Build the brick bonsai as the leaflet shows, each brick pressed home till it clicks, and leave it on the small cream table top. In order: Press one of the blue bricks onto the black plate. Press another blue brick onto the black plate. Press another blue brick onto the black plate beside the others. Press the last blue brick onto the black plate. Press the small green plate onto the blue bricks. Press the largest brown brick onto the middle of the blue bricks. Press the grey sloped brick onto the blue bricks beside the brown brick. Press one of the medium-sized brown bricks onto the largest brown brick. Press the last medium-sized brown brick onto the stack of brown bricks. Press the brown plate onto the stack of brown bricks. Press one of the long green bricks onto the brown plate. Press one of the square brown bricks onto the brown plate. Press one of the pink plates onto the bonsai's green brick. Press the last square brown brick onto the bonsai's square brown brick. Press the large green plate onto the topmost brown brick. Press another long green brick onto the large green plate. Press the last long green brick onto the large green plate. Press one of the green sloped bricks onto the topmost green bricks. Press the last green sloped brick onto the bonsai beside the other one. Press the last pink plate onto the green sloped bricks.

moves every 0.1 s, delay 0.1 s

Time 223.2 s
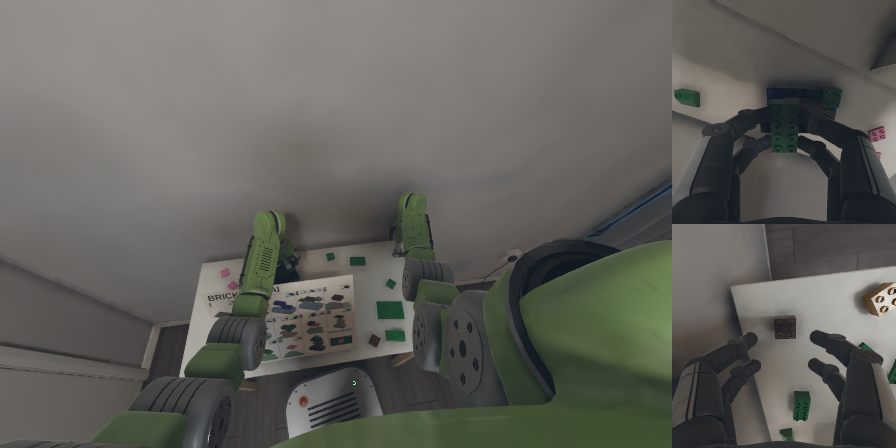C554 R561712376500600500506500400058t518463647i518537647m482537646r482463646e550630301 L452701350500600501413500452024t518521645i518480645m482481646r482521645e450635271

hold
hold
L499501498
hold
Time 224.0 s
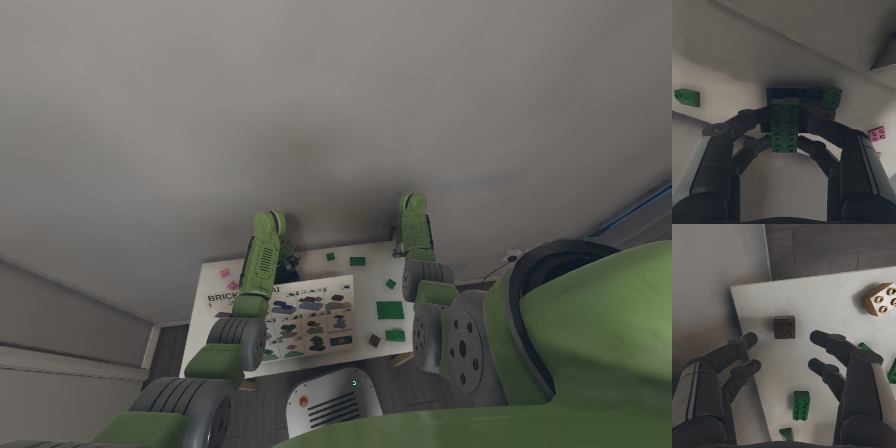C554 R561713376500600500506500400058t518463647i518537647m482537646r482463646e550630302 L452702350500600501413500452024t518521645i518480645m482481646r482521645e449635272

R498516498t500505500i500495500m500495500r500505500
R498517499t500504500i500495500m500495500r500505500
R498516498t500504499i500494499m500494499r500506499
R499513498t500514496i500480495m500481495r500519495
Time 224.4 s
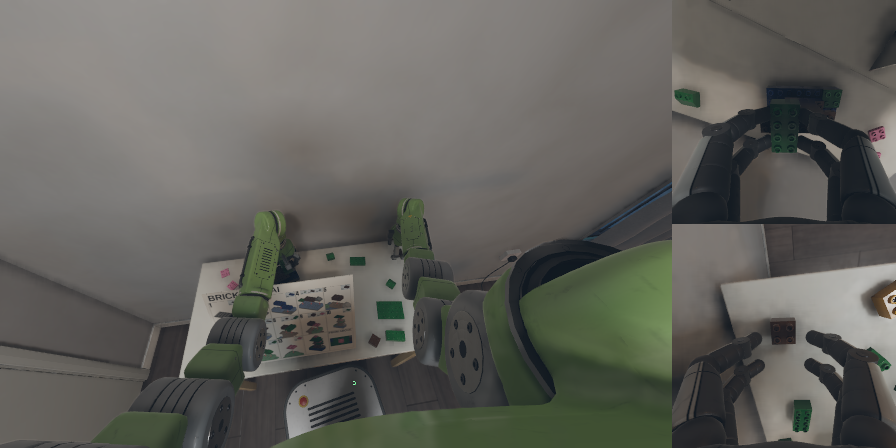C554 R561720375500600500506500400046t518469647i518531647m482531646r482469647e550630304 L452702350500600502413500452024t518521645i518480645m482481646r482521645e449635272

R499507499t500503499i500496499m500496499r500504499
Rt500498501i500503501m500503501r500497501
Rt500493503i500509503
Rt500496502i500506502
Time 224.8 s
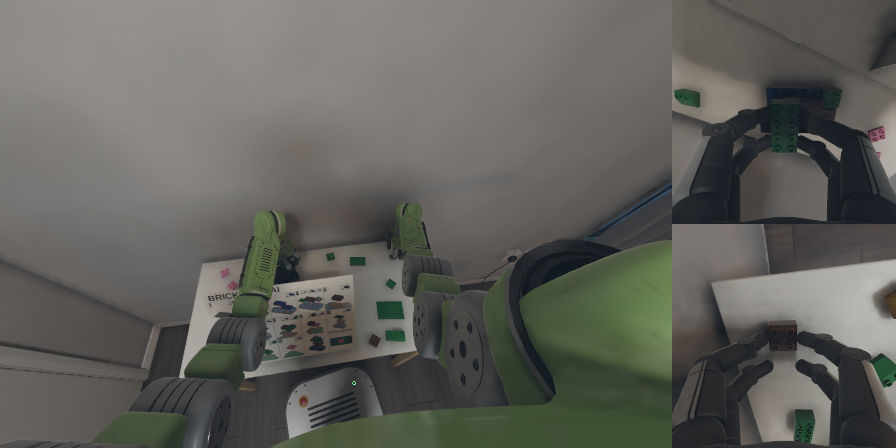C554 R561723375500600500506500400037t518473646i518526646m482525645r482475646e550630305 L452702350500600502413500452024t518521645i518480645m482481646r482521645e449635272

Rt500502501i500498501m500498501r500502501 Lt500479491i500531485m500532485r500469486
R500500499t500509500i500490500m500492501r500509501 Lt500493498i500512497m500512497r500488497
Rt500514499i500487499m500489500r500512500 L500502497t500501500i500500501m500500501r500500501
Rt500513500i500487500m500488500r500512500 Lt500501500i500499500m500499500r500501500
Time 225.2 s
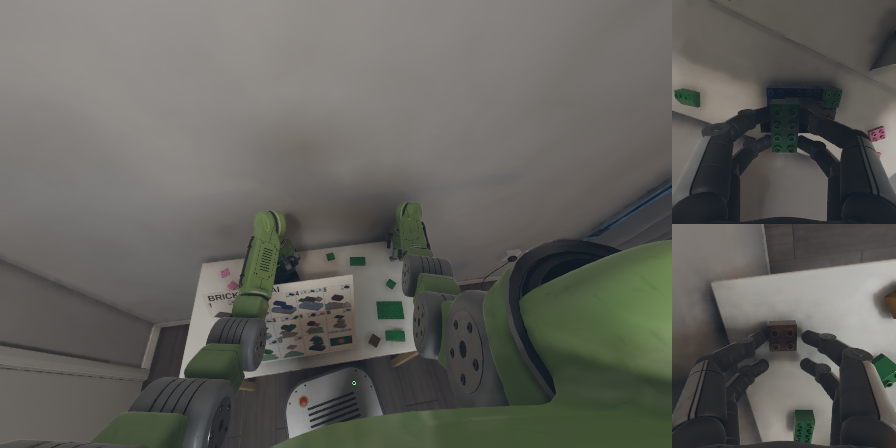C554 R561723375500600500506500400032t518476647i518524647m482524647r482477647e550630305 L452701350500600502413501452026t518522645i518480646m482480646r482522646e449635271

Rt500506498i500490497m500492497r500508497 Lt500501500i500499500m500499500r500501500
Rt500516492i500473488m500479490r500521490 L499502497t500502499i500498499m500498499r500501499
Rt500526485i500459476m500469480r500532480 L499500498t500505500i500494500m500493500r500505500
Rt500530484i500458475m500470481r500530481 L499496498t500507501i500492500m500491500r500506500
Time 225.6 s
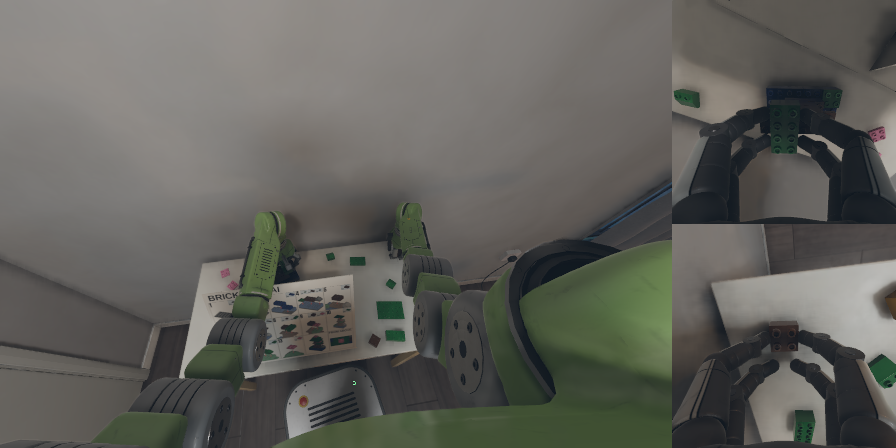C554 R561723375500600500506500400026t518479647i518521647m482507642r482494642e550630305 L452702350500600502412500452031t518524645i518477646m482477646r482524646e450635271

Rt501533484i500457475m500475485r500525484 L500492499t500504501m500493500
Rt501532484 L500488499t500502501i500497500m500497500
L498485499500501500500
L492485498500504500500
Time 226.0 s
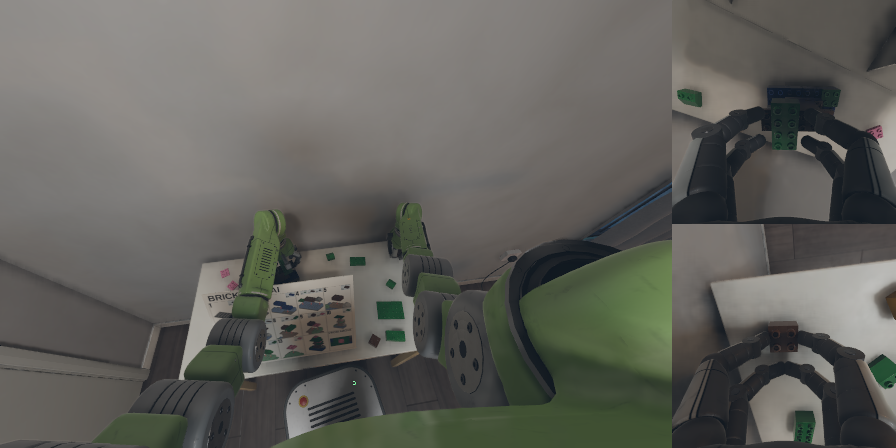C554 R561723375500600500506500400025t519480646i518520647m482505641r482495641e550630305 L452698349500600502412500452043t518530646i518470646m482470646r482529646e449635271

L484485498500508500500
L471484497499514500500
L460484495499520500500
L451489494499525500500
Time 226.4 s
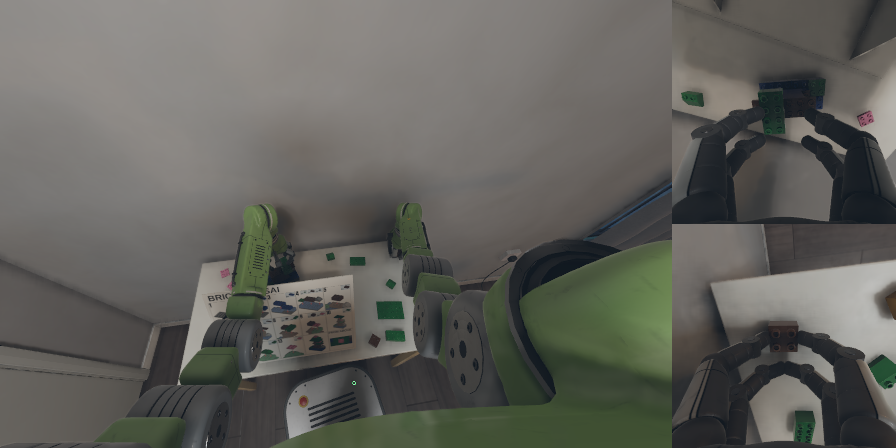C554 R561723375500600500506500400025t519480646i518520647m482505641r482495641e550630305 L443692349500600501406500466043t518530646i518470646m482470646r482530646e445634271

L446497493499528500500
L446507493499529500500
L449516493500529501500
L454525493500528501500
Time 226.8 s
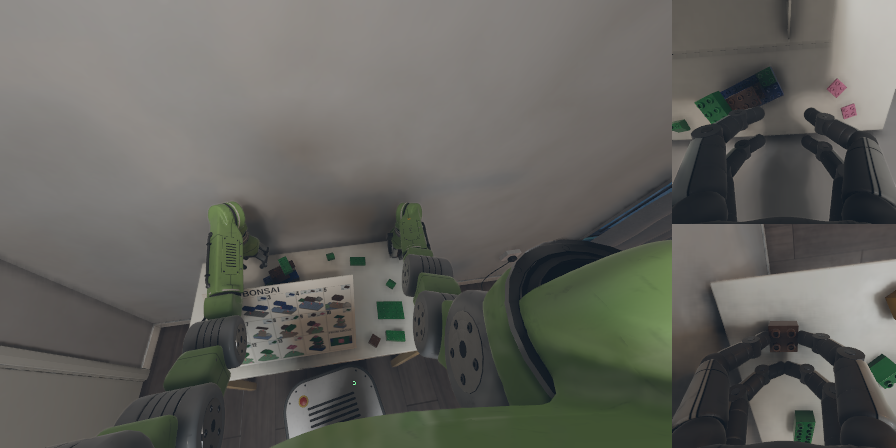C554 R561723375500600500506500400025t519480646i518520647m482505641r482495641e550630305 L422692347501600500400501506043t518530646i518470646m482470646r482530646e437632271

L458531493500527500500
L466532494500523500500
L474530495501519501500
L483525497501515501500
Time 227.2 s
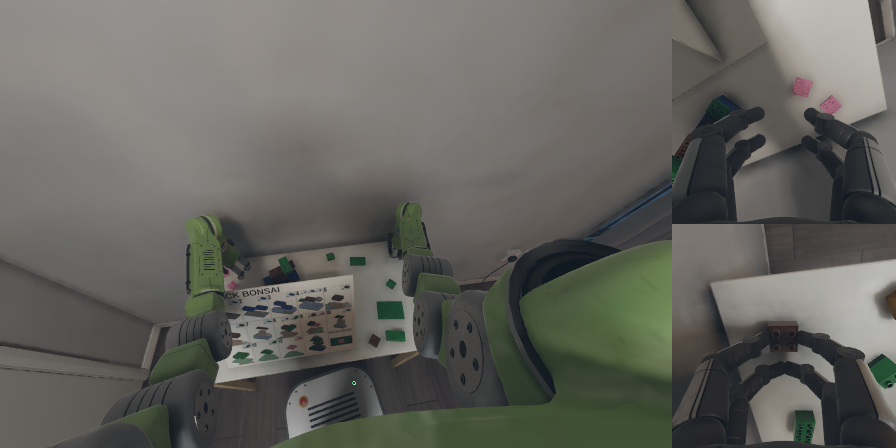C554 R561723375500600500506500400025t519480646i518520647m482505641r482495641e550630305 L405705344501600499409501541043t518530646i518470646m482470646r482530646e431631273

L489519497501511501500
L494512498501507501500
L496508498501505500500
Ri501457474 L498505499
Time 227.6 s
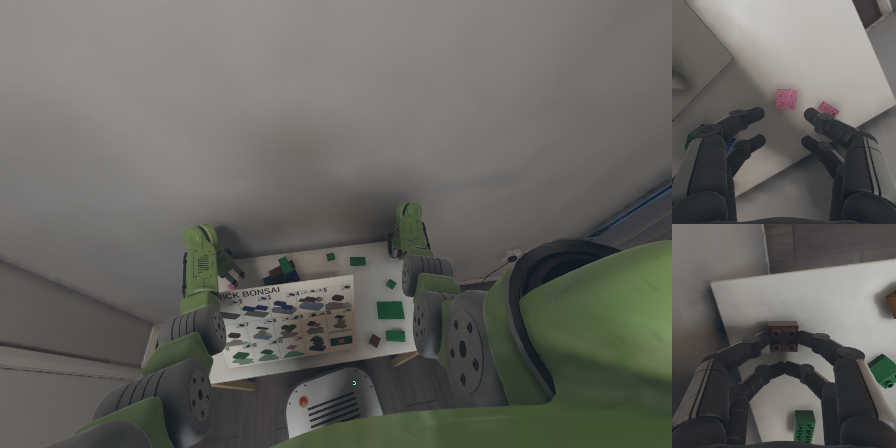C554 R561723375500600500506500400025t519480646i518520647m482505641r482495641e550630305 L401713344500600500416500555043t518530646i518470646m482470646r482530646e429630274

Ri501457474 L499504499
Ri501457474
Ri501457474
Ri501457474
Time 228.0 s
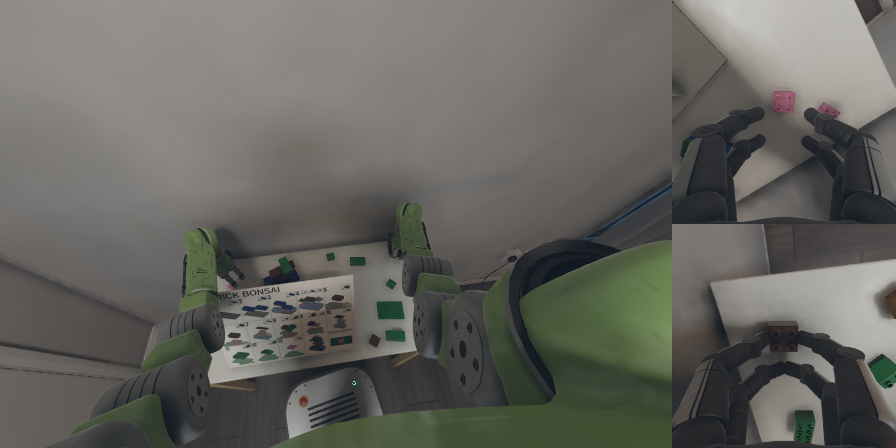C554 R561723375500600500506500400025t519480646i518520647m482505641r482495641e550630305 L400715344500600500417500556043t518530646i518470646m482470646r482530646e428630275

Ri502457474
Ri502457474
Rt499531484i502457474
Ri502457474
Ri502457474
Ri502457474
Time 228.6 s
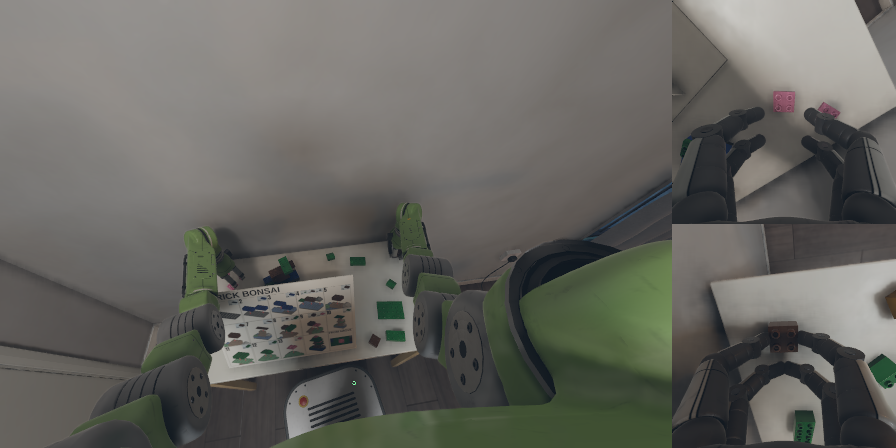C554 R561723375500600500506500400025t518480646i518520647m482505641r482495641e550630305 L400715344500600500417500556043t518530646i518470646m482470646r482530646e428630275

Ri502457474
Ri502457474
Ri502457474
Ri502457474
Ri502457474
R498495498i502457474
R494488497500499500500i502457475
R484479494500497500500i502457475
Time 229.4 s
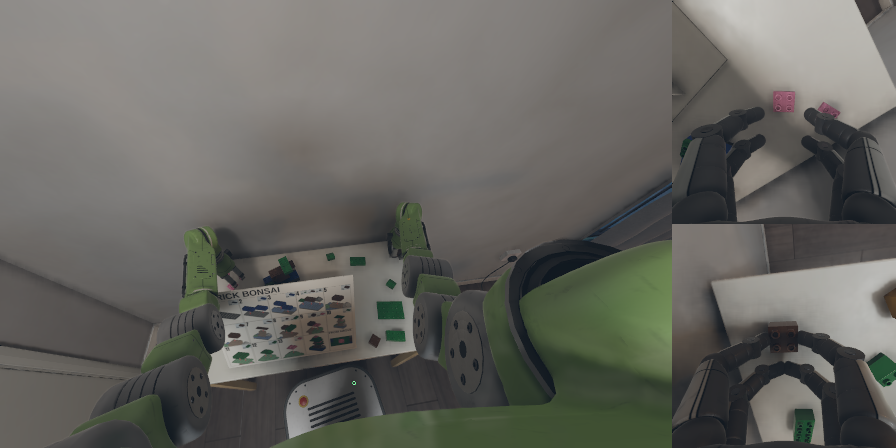C554 R560721375500600500506500400025t518480646i518520647m482505641r482495641e550630303 L400715344500600500417500556043t518530646i518470646m482470646r482530646e428630275

R472470490500495500500i502457474
R460464486500493500500i502457474 L500499498
R451463484500493500500i502457474
R445465483499493500500i502457474
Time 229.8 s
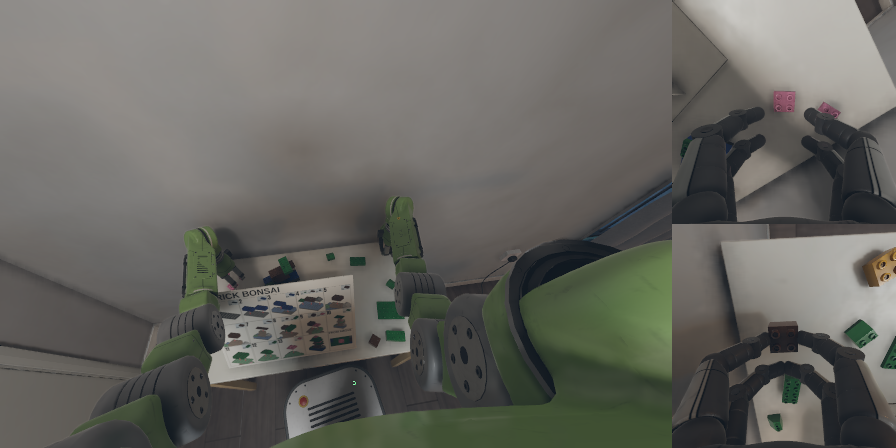C554 R544707370501600501515501401025t518480646i518520647m482505641r482495641e543633293 L400715344500600500417500556043t518530646i518470646m482470646r482530646e428630275

R443468483499493500500i502457475
R442471483499492500500i501457475
R440474482499492501500i501457474
R439476481499493501500i501457474
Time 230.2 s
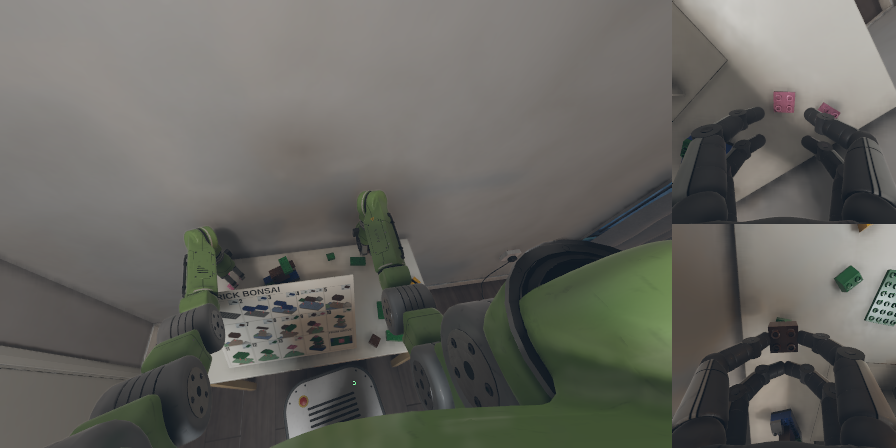C554 R520695363501600501526500403025t518480646i518520647m482505641r482495641e536632287 L400715344500600500417500556043t518530646i518470646m482470646r482530646e429630275

R438479481499493501500t501531485i501457474
R437482482499493500500i501457474
R436485482499493500500i501457474
R436489482500493501500i501457474
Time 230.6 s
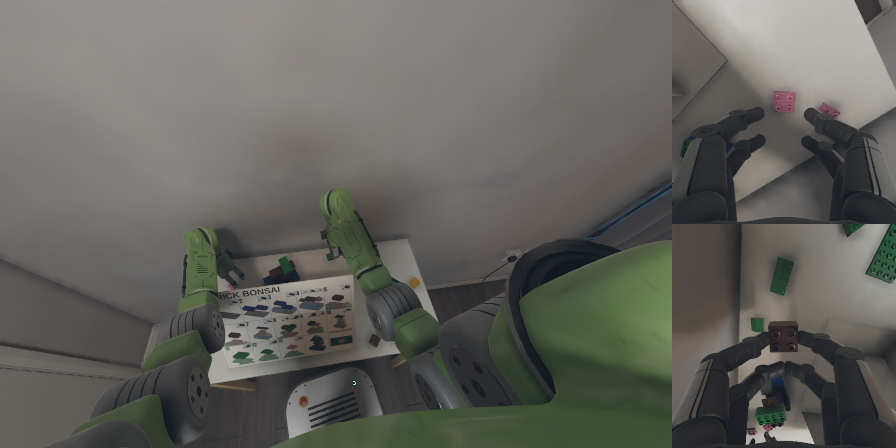C554 R493687356502600500536499407025t519480646i518520647m482505641r482495641e527630287 L400715344500600500417500556043t518530646i518470646m482470646r482530646e429630275

R437493482500493501500i501457474
R437497482499493501500i501457474 L501499499
R437502482499493501500i501457474
R439507483500494501500i502457474
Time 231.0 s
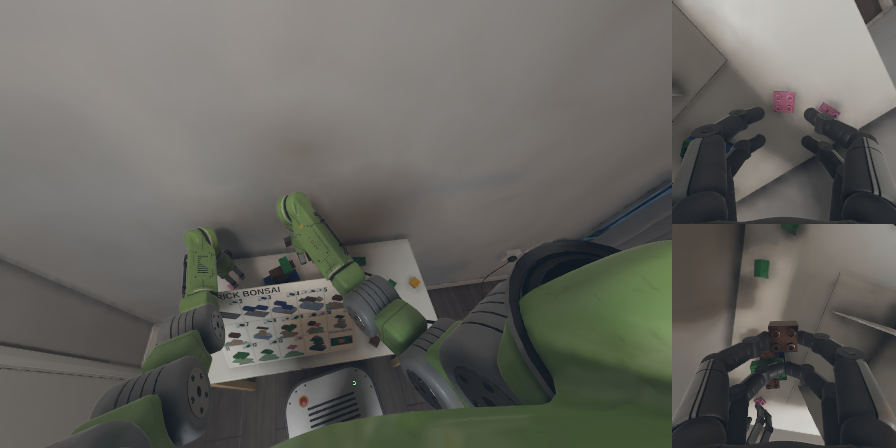C554 R466686348502600499545499411025t519480646i518520647m482505641r482495641e515627289 L400715344500600500417500556043t518530646i518470646m482470646r482530646e429630275

R445510486500496501500i502457474
R456512489500498501500i502457474
R468512491i502457474
R479511494i502457474
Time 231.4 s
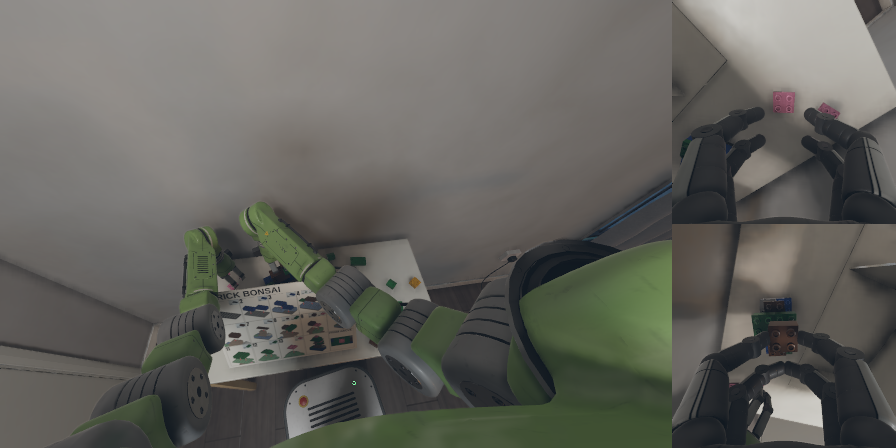C554 R447691343502600499549498413025t519480646i518520647m482505641r482495641e503623292 L401715344501600500417500556043t518530646i518470646m482470646r482530646e429630275

R488508497i502457474
R494506498i502457474
R497504498i502457474
R499503499i502457474
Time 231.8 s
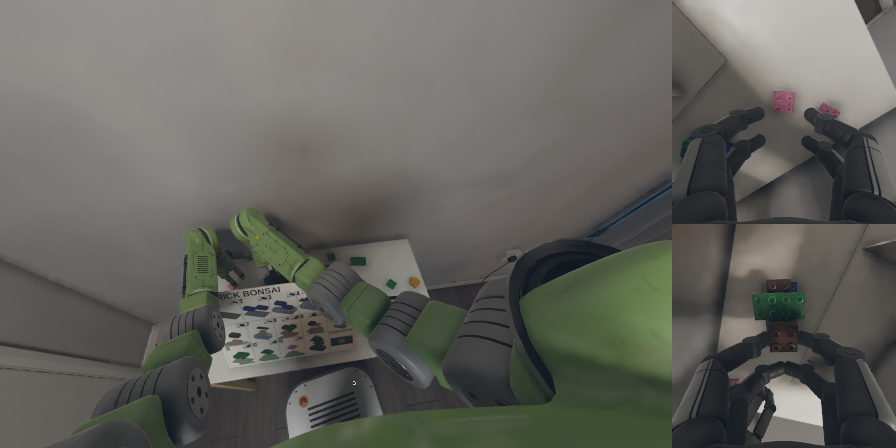C554 R442694343501600499549499413025t519480646i518520647m482505641r482495641e500621293 L401715344501600500417500556043t518530646i518470646m482470646r482530646e429630275

Ri502457474
Ri502457474
Ri502457474
Ri502457474
Ri502457474
Ri502457474
R502499499i502457474
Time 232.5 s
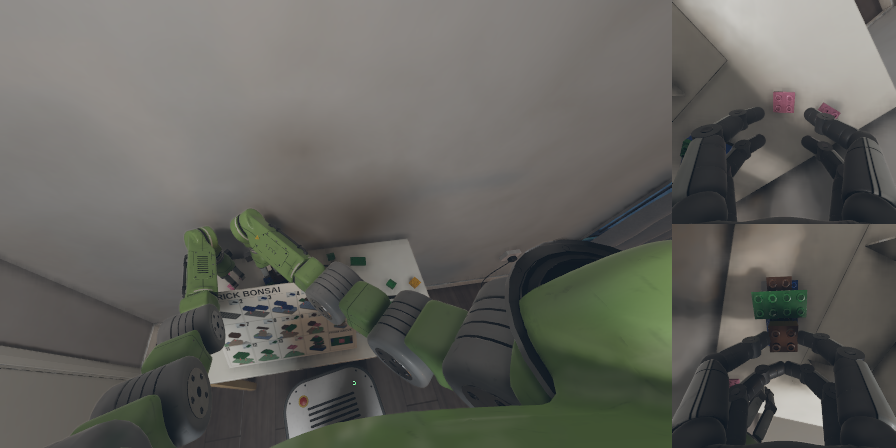C554 R442695343501600499549499413025t519480646i518520647m482505641r482495641e500621293 L401715344501600500417500556043t518530646i518470646m482470646r482530646e429630275

R503499499t499531485i502457474
Ri502457474
Ri503457474
Ri503457474
Rt501531485i502457474
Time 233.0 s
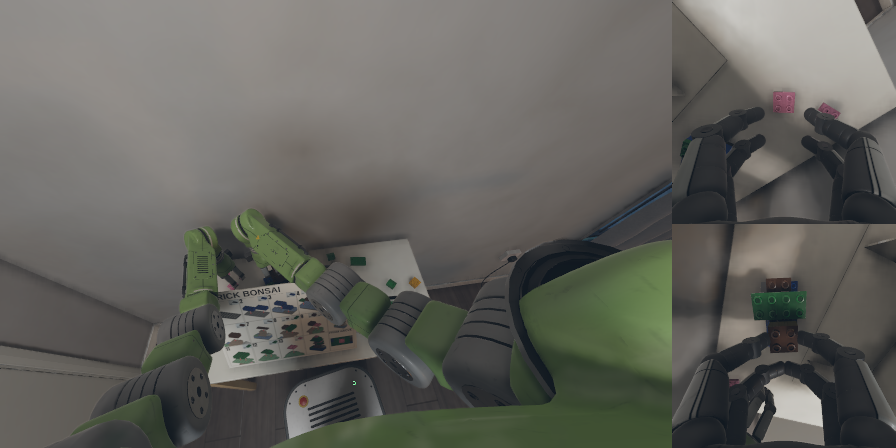C554 R442695343501600500549499413025t517480646i518520647m482505641r482495641e500622293 L401715344501600500417500556043t518530646i518470646m482470646r482530646e429630275

Ri502457474
Ri502457474
Ri502457474
Ri502457474
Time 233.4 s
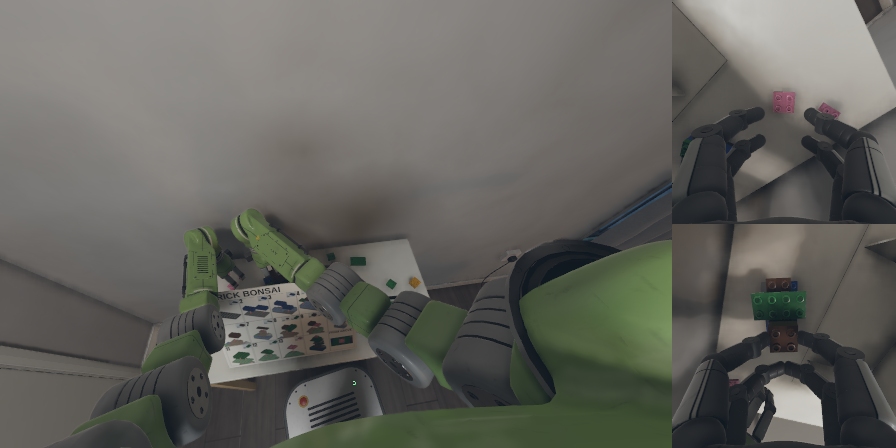C554 R442695343501600500549499413025t518480646i518520647m482505641r482495641e500622293 L401715344501600500417500556043t518530646i518470646m482470646r482530646e429630275

Ri502457474
Ri502457474
Ri502457474
Ri503457474
Ri503457474
Ri503457474
Ri503457474
Ri503457474
Ri503457474
R501500500i503457474
R500502501500499500500i503457474
R499503501500498501500i503457474
R500504500i503457474
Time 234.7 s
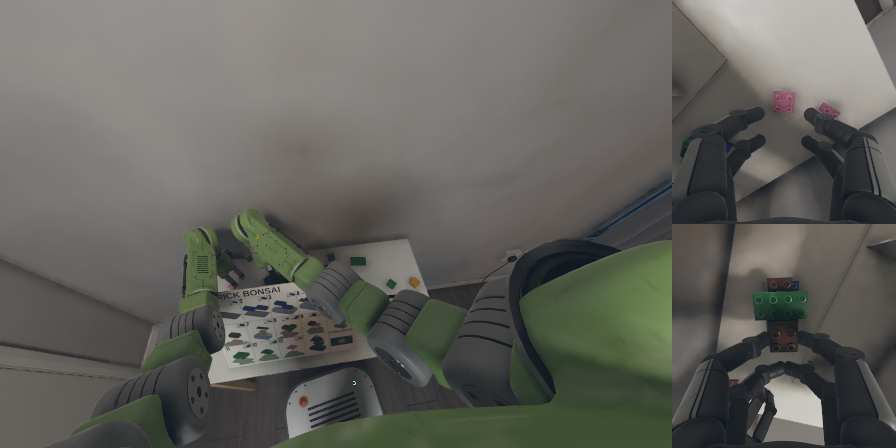C554 R442696343501600500550499413025t518480646i518520647m482505641r482495641e499621293 L401715344501600500417500556043t518530646i518470646m482470646r482530646e429630275

R502505499i503457474
R502505500501500500500i503457474
R502504500i503457474
R502504499i503457474
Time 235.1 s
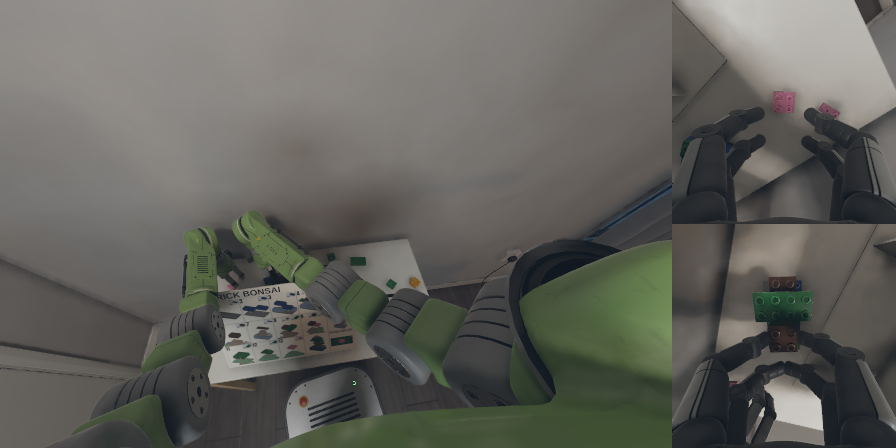C554 R442698343501600500550500413025t518480646i518520647m482505641r482495641e499622293 L401715344501600500417500556043t518530646i518470646m482470646r482530646e429630275

R502504499i503457474
R502505499i503457474
R501505499i503457474
R502505499i503457474
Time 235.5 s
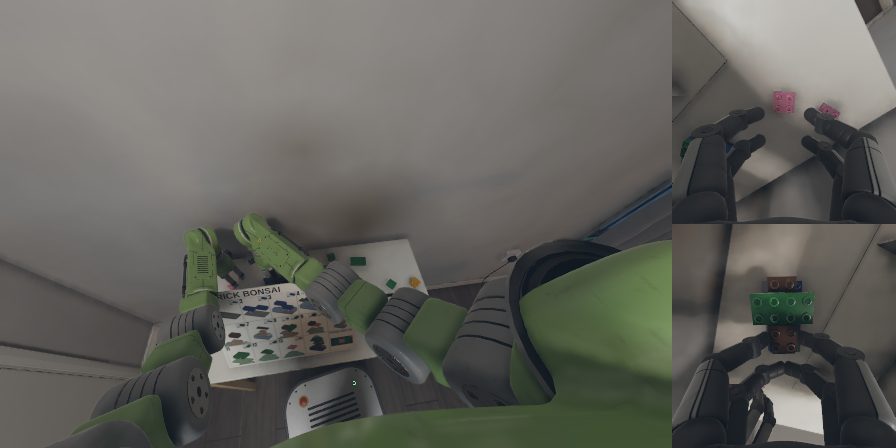C554 R442700344501600500550500413025t518480646i518520646m482505641r482495641e499622294 L401715344501600500417500556043t518530646i518470646m482470646r482530646e429630275

R503506497i503457474
R504507497i503457474
R505509496i503457474
R505511496i503457475
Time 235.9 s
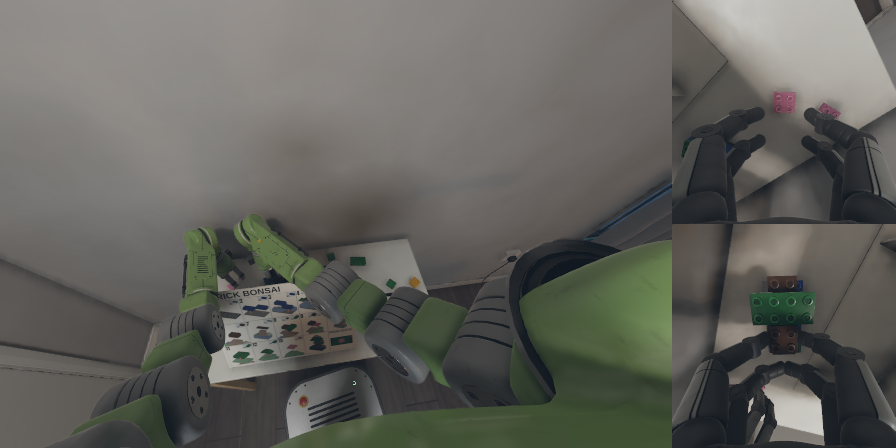C554 R442701344500600501550501413024t518479646i518520646m482505641r482495641e499622294 L400715344501600500417500556043t518530646i518470646m482470646r482530646e429630276

R505513495i503457475
R506513495i503457475
R507515495
R507517494
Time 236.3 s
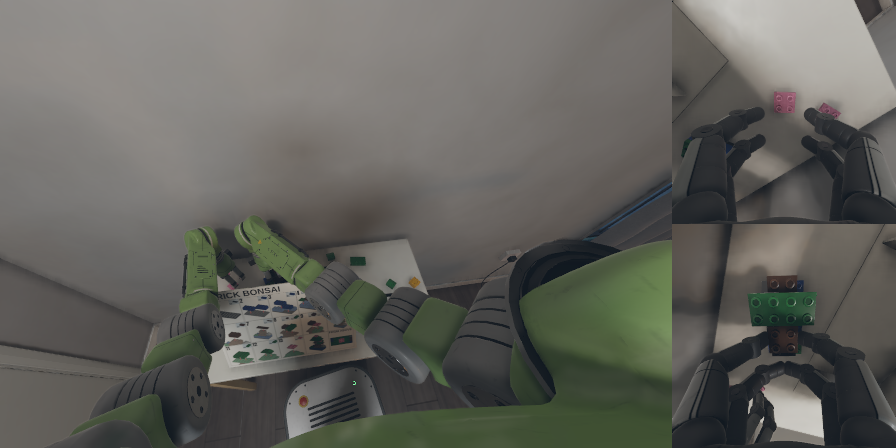C554 R441702344500600502550502414024t518479646i518520646m482505641r482495641e499622294 L400715344501600500417500556043t518530646i518470646m482470646r482530646e428630276

R507519494
R508521494
R501500501500500500500
Rt500531485i500458477
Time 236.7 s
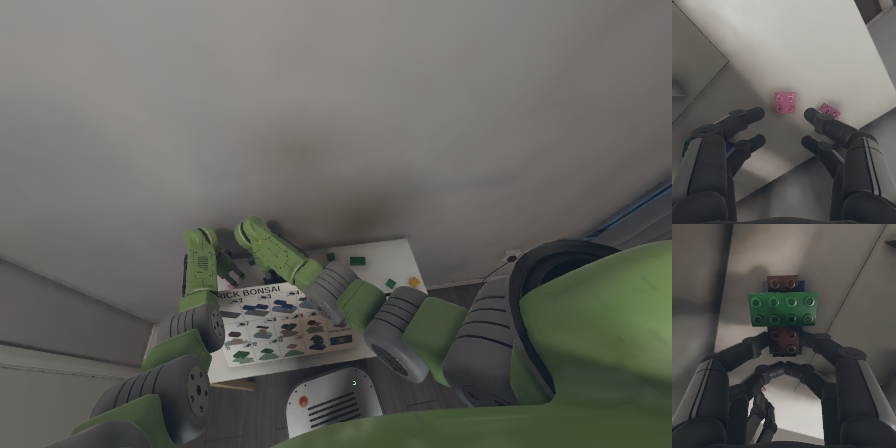C554 R441702345501600503550502414025t518480646i518520646m482505641r482495641e498622294 L400715345500600500417500556043t518530646i518470646m482470646r482530646e428630277

hold
hold
hold
hold
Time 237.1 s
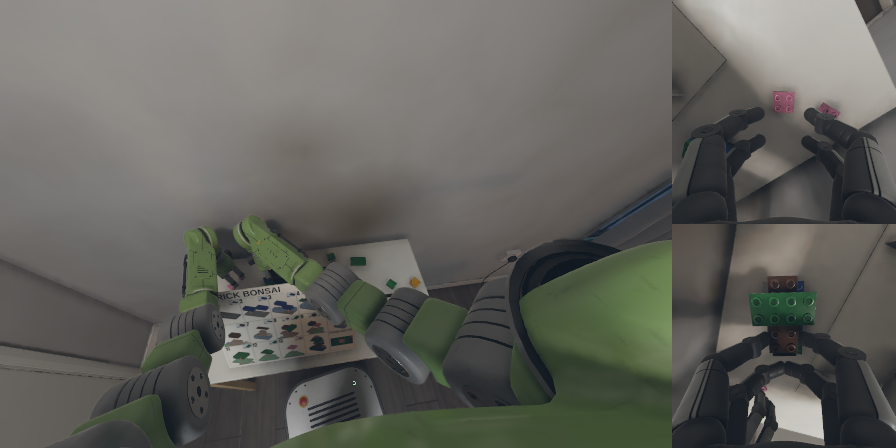C554 R441701344500600503550503414025t518480646i518520646m482505641r482495641e499622293 L401715344501600500417500556043t518530646i518470646m482470646r482530646e429630275

hold
R502501498
hold
hold
R502502498t500517494i500476491m500487493r500513493 L501504499t500495500i500504500m500505500r500496500
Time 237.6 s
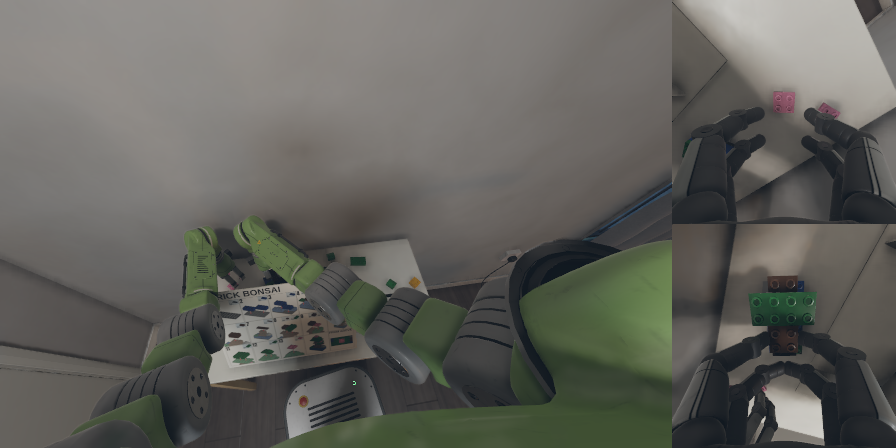C554 R442701344500600503550502414025t518480646i518520646m482505641r482495641e499622293 L401715344501600500417501556043t518530646i518470646m482470646r482530646e429630275

Rt500499500i500499500m500499500r500501500 L502509499
Ri500501500m500501500r500499500 L502513499i500504500
Rt500499500i500501500m500501500r500499500 L501514499t500495500i500504500m500504500r500496500
Rt500499500i500502500m500501500r500499500 L501512500500500501500i500504500m500504500
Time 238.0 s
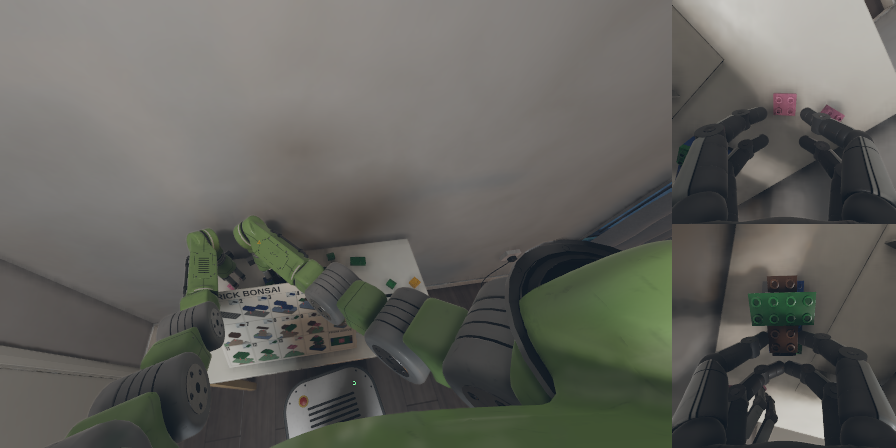C554 R441702344500600503550502414029t518477646i518522646m482507642r482493642e499623293 L401719344501600500417501556034t518525646i518474646m482475646r482526646e428629277

R502499498t500498500i500502500m500502500r500498500 L501509499t500496500i500504500m500504500r500496500
R502495498t500491500i500509501m500515503r500485503 L502506499t500496500i500504500m500504500r500496500
R502491499t500490500m500518504r500482504 L501503499t500496500i500504500m500504500
R501488500t500494500i500505500m500517504r500482504 Lt500496500i500504500m500504500r500497500
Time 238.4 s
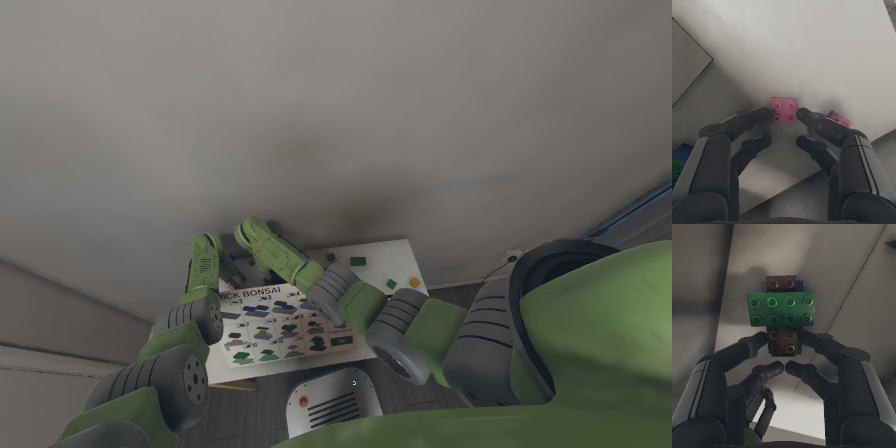C554 R442701343500600503550502413039t518472647i518527647m482514643r482486643e500623292 L401723344500600500417500556024t518519646i518479646m482479646r482522646e428628279

R502485499t500501500m500511502r500489502 Lt500496500i500504500m500504500r500496500
R506479500499501500500t500502500m500506501r500494501 Lt500496500i500504500m500504500
R513476502499502500500t500502500m500504501r500496501 Lt500496500i500504500m500504500r500497500
R528480505499505500500 Lt500496500i500504500m500504500r500497500
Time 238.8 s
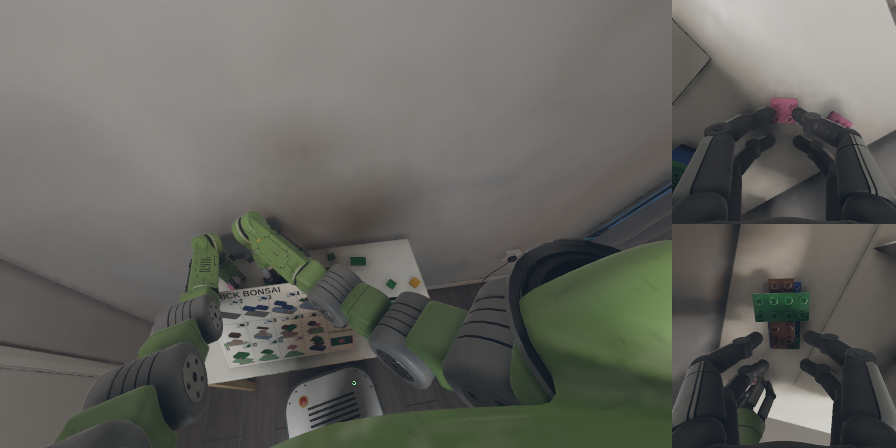C554 R443694344500600502549502413044t518470647i518530646m482528646r482472646e502623292 L401724344500600500417500556015t518514646i518483646m482484646r482518646e428628279

R543487508499508500500 Lt500496500i500504500m500504500r500497500
R553498510499510500500 Li500499500m500504500r500497500
R557507511499511500500 L502499498m500504500r500497501
R558514511499510499500 Lr500497501
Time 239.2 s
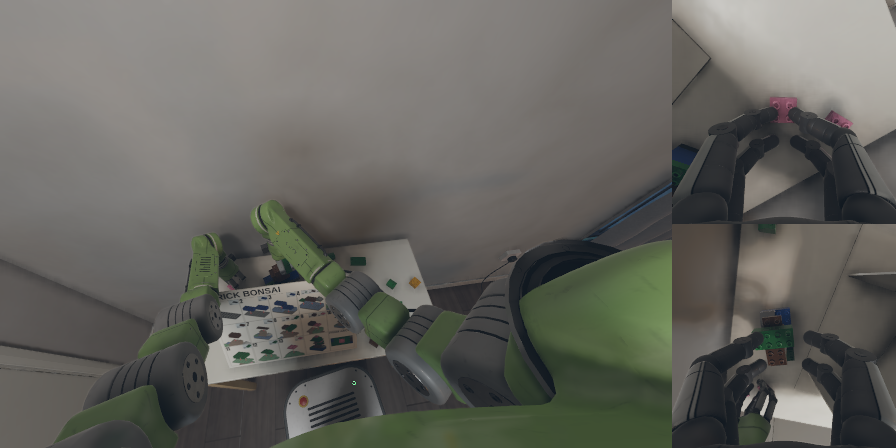C554 R461690348499600501538501408044t518470647i518530646m482529647r482470647e515629289 L401723344500600500417500556010t518511647i518485646m482488646r482515646e427628279

R557518511499509499500 Lr500496500
R555521510499508500500 Lt500495498i500508498m500507497r500493497
R554522510500507500500 Lt500486494i500520492m500518491r500482491
R553523510500506499500 Lt500488495i500518493m500515493r500486493
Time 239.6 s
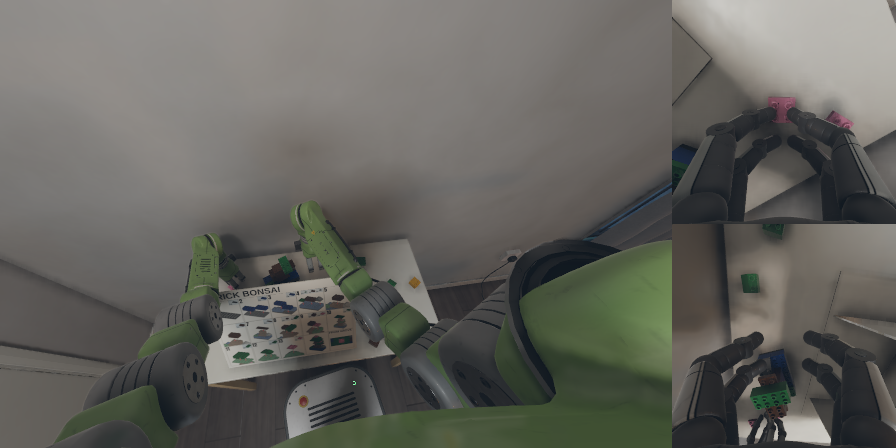C554 R485698353499600499526500403044t518470647i518530646m482530647r482470647e526634286 L401724344500600500417500556008t518509646i518485646m482493645r482509645e427628279

R552523509500505499500 Lt500491496i500514494m500509496r500491496
R547521508500504500500 L501499499t500492496i500513495m500507497r500493497
R541518507 Lt500493497i500512496m500506498r500494498
R531513505 Lt500494497i500511496m500505498r500495498
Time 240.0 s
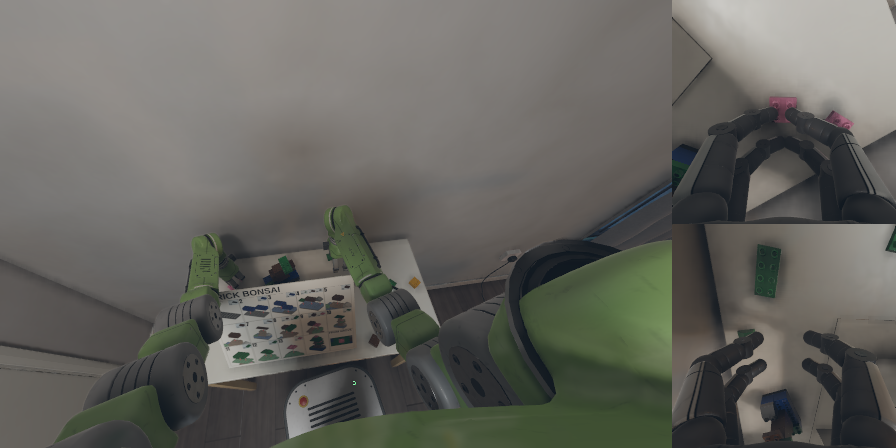C554 R505707357499600499519499402044t518470647i518530646m482530647r482470647e533637285 L400724344500600500417500556007t518508646i518485646m482496644r482507644e427628279

R523509504 Li500510496r500496498
R512505502 Li500509496m500504498r500496498
Lt500495498i500509497
Li500508497r500496499
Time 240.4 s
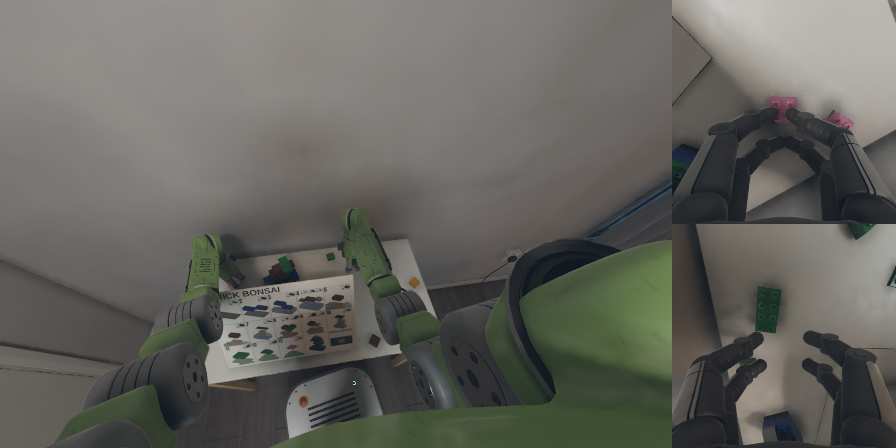C554 R513711358499600499519499402044t518470647i518530646m482530647r482470647e535637285 L400724344500600500417500556007t518509646i518486646m482495644r482508644e427628279

hold
hold
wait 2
R499499499
Lm500503499r500497499
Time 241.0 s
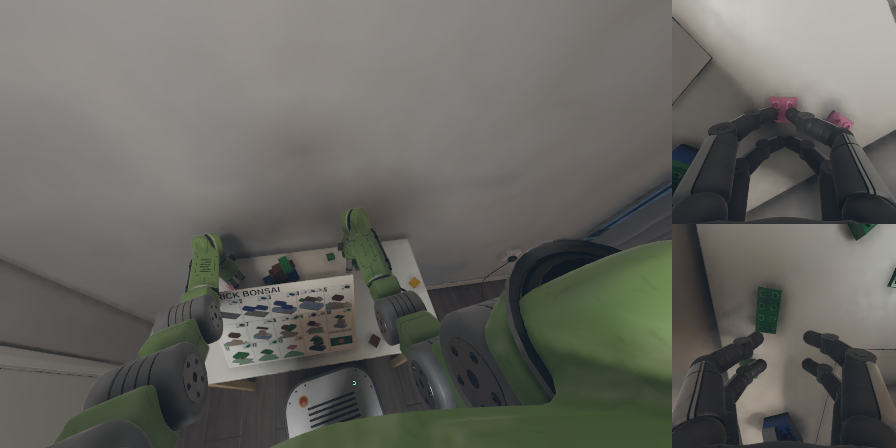C554 R513711358499600499519500402044t518470647i518530646m482530647r482470647e535637285 L400723344500600500417500556007t518509646i518486646m482495644r482508645e427628279

hold
Li500507497
hold
L502495499500499500500t500496498
L504488500500497500500
L509478502500492500500
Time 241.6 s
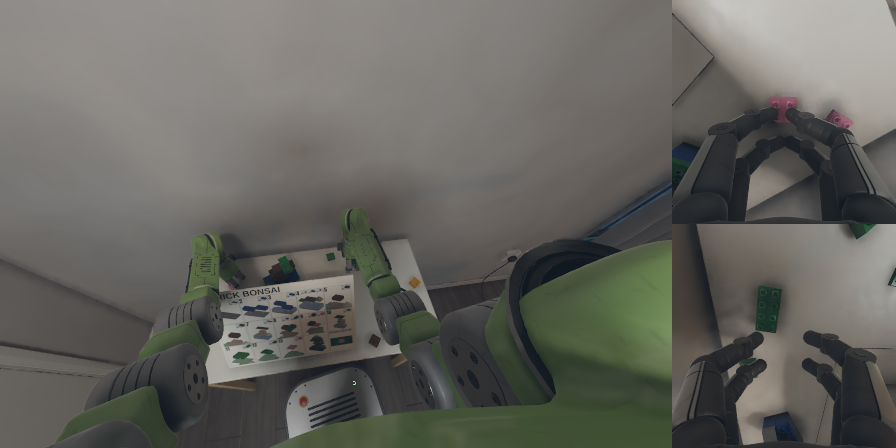C554 R513711358500600499519499402044t518470647i518530646m482530647r482470647e535637285 L401721344500600500416500554007t518509646i518486646m482495645r482508645e428629278

L515467504500484500500
L523458506500478500500t500494498i500509497m500504498r500496498
R501500499 L531453507500474500500t500493497i500511496m500507497r500493497
L536454507500472500500t500491496i500513495m500509496r500491496
